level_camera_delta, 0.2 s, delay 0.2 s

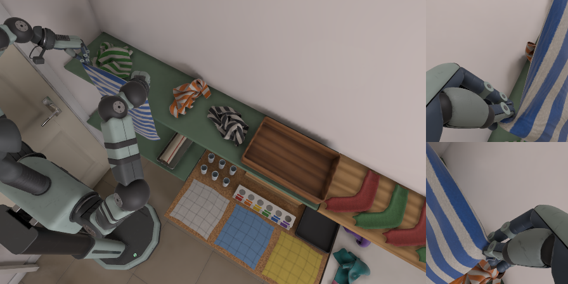R -209 695 515, -9 98 20, 0 -20 98, 0, tips 14 43 104, 19 47 107, 2 38 104, -11 38 102. L -421 701 641, 20 98 1, -86 18 -48, 0, tips 15 -38 105, 18 -44 106, 3 -38 106, -10 -38 102. Base. Camera 1431, 5 91 42, 100 -6 0

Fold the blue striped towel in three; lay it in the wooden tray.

R499499500485491499500t503528484i496476489m502493495r500500500 L500500499492509513500t502470483i498521490m502509494r500500500 B500500500
